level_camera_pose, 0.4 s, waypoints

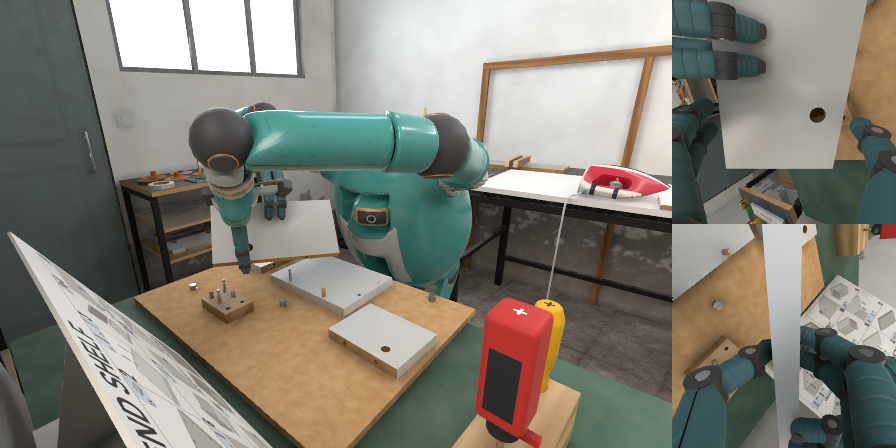R -121 194 629, 15 72 -68, 26 -69 -67, 12, tips 0 -14 144, 12 15 146, -12 15 145. L -168 201 578, -15 71 69, 16 71 -69, 120, tips 0 69 146, 12 -68 147, -12 -68 147. Base. Camera 391, -1 32 95, 100 3 0
R470549407515572432526431433012t500500500i500500500m500500500 L458550395485571569516571431120t500500500i500500500m500500500 B500500500

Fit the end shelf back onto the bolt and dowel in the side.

R470548407516572432526431433000t500526485i500478490m500479490 L459544389485571569515571431119
